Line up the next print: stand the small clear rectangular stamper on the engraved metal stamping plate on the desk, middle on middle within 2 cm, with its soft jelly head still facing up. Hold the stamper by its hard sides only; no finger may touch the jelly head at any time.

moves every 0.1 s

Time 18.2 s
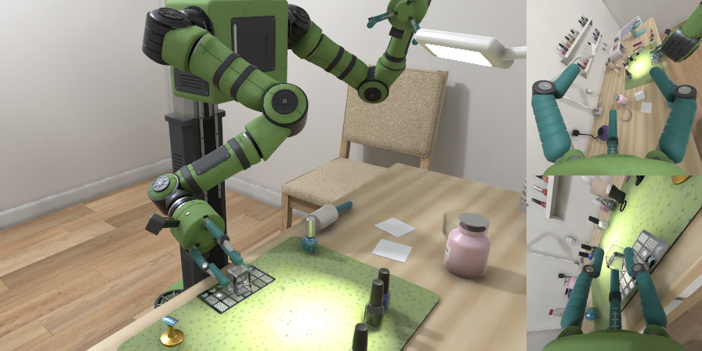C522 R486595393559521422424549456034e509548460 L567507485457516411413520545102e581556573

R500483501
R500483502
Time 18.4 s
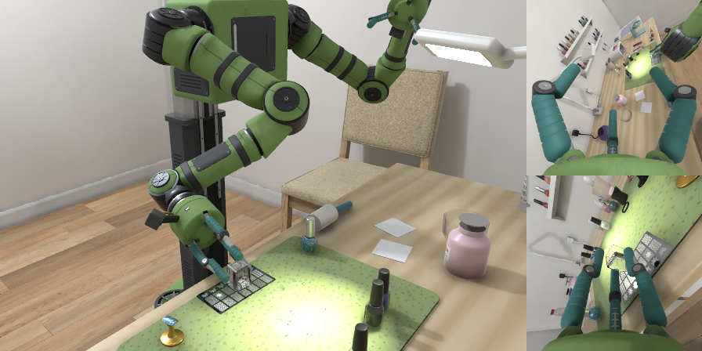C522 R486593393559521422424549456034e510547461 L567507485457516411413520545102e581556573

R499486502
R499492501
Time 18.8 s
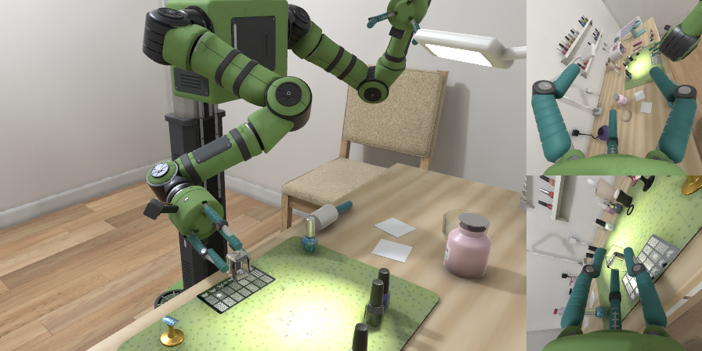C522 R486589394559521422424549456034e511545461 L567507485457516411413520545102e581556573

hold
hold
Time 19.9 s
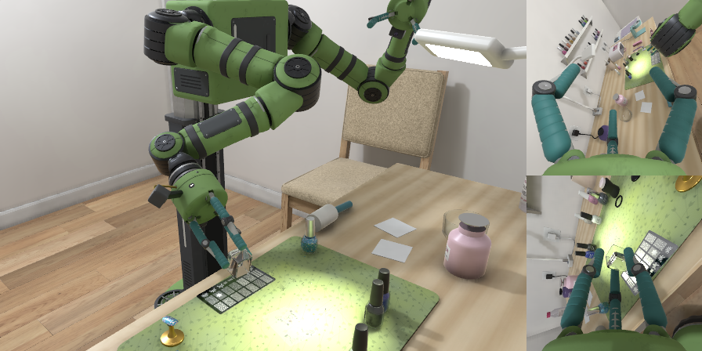C522 R487587393553548430417544466034e515533460 L567507485457516411413520545102e581557573

R503496497520500515500e506450495
R504497496520500515500e504448495
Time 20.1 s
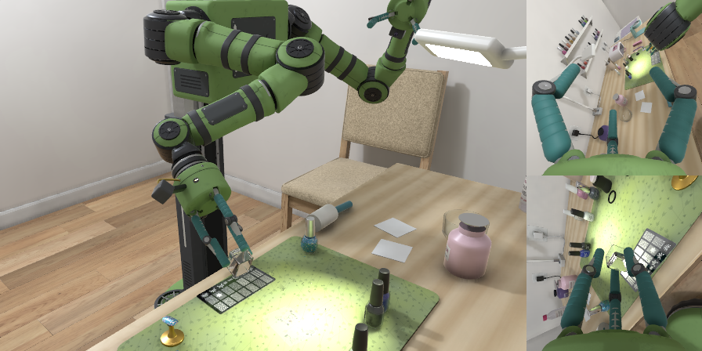C522 R488586392549560436413540471034e516525460 L567507485457516411413520545102e581557573

R504499496520500516500e500450496
R504502495519500516500e498453496
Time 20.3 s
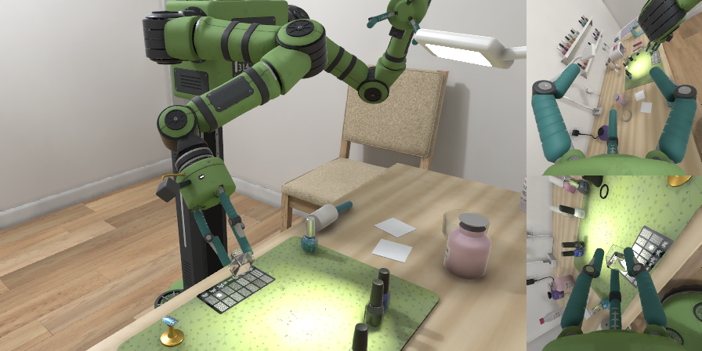C522 R488586391543570444410536476034e517517459 L567507485457516411413520545102e581557573

R504504496519500516500e495457495
R503507497519500515500e494463494
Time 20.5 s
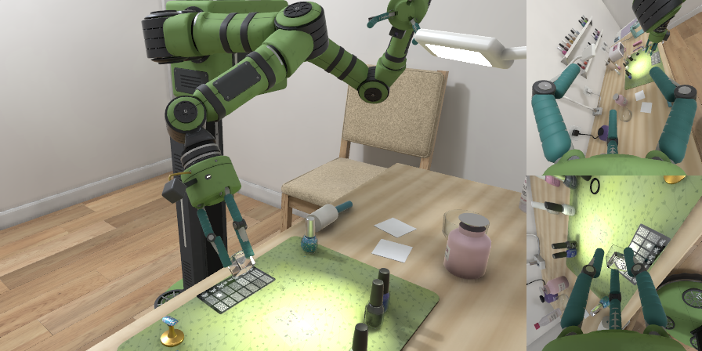C522 R489587391537580452407530479034e516509458 L567507485457516411413520545102e581557573

R502508498519500515500e493473493
R501509499520500515500
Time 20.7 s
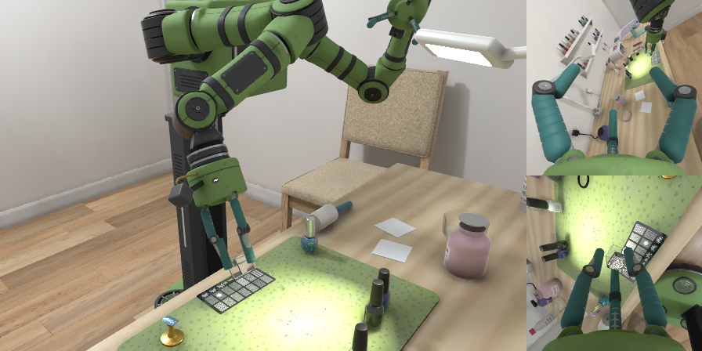C522 R489588390530587461405525482034e515504457 L567507485457516411413520545102e581557573

R501510500520499516500
R500510500519499516500
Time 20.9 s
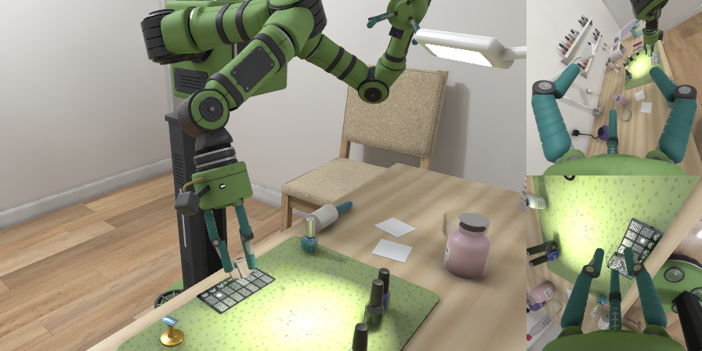C522 R490589390523593471403519485034e514502455 L567507485458516411413520545102e581557573

R499510501519500515500
R499510501518500515500
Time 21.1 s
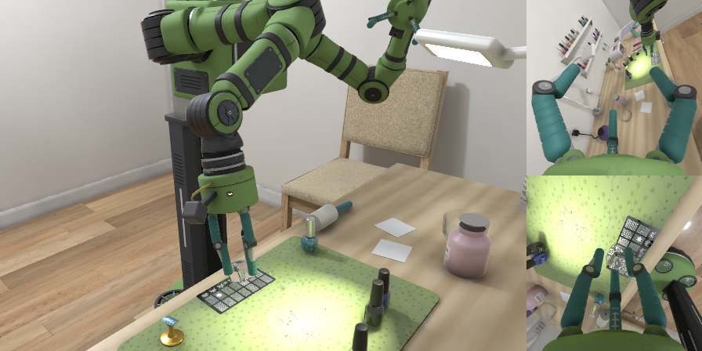C522 R490591390514597482402512486034e513503454 L567507485458516411413520545102e581557573

R499510502517500514500
R499509502516500513500
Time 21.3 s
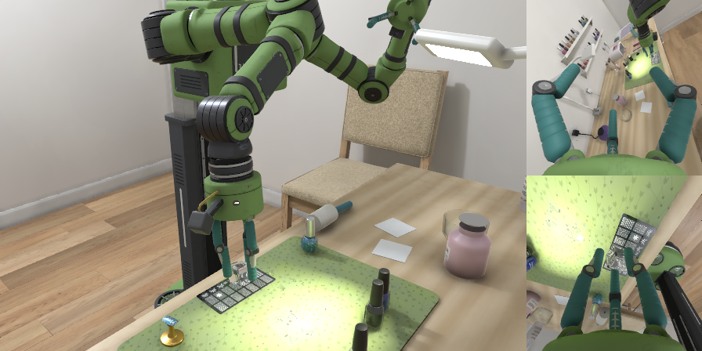C522 R490593390507599492401505487034e513505452 L567507485458516411413520545102e581557573

R498508502514500512500
R498507502513500510500
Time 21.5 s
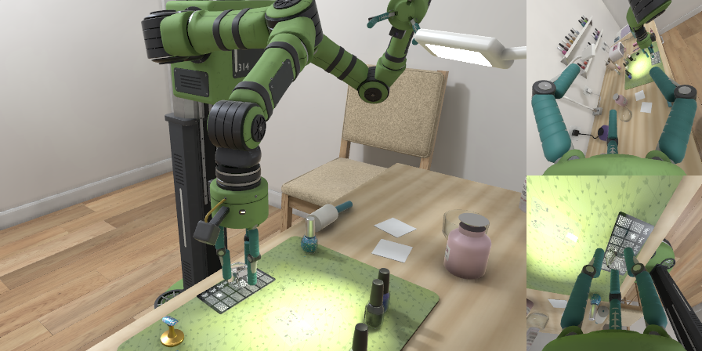C522 R490594391500600501401500487034e512508450 L567507485458516411413520545102e581557573

R498506501511500509500
R499505501510500508500
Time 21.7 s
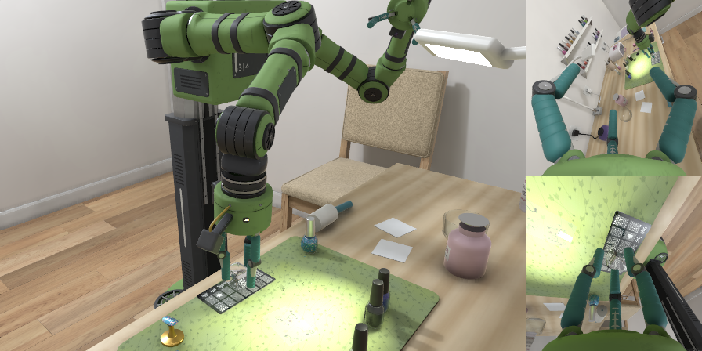C522 R489595391494600507401495487034e511511448 L567507485458516411413520545102e581557573

R499505501508500507500
R499505501507500505500
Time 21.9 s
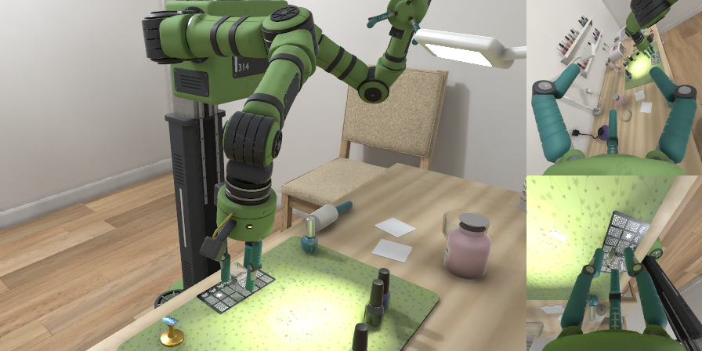C522 R489596391490599513401492486034e510513447 L567507485458516411413520545102e581557573

R500506501
R500508501
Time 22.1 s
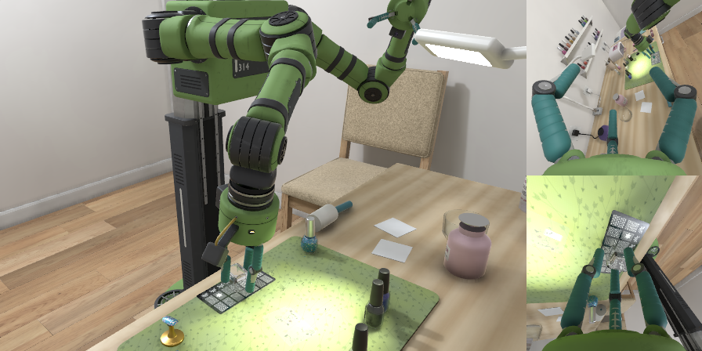C522 R489597391488598516401490486034e509515446 L567507485458516411413520545102e581557573

hold
R500505500
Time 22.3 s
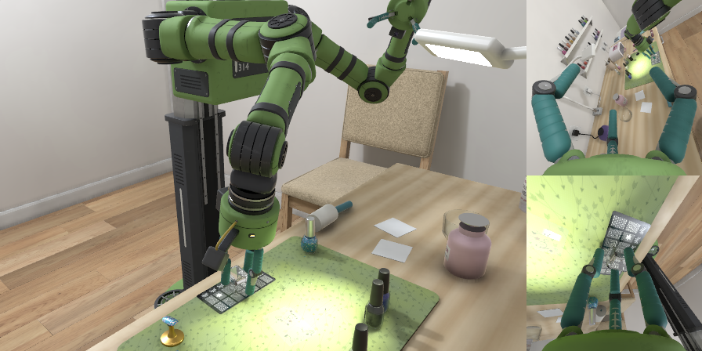C522 R489598391488598516401490486034e509516445 L567507485458516411413520545102e581557573

hold
hold
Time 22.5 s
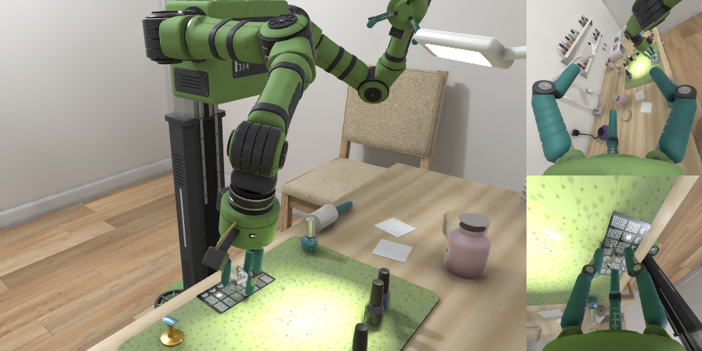C522 R489598391487598516402490486034e509516445 L567507485457516411413520545102e581557573

hold
R500501499
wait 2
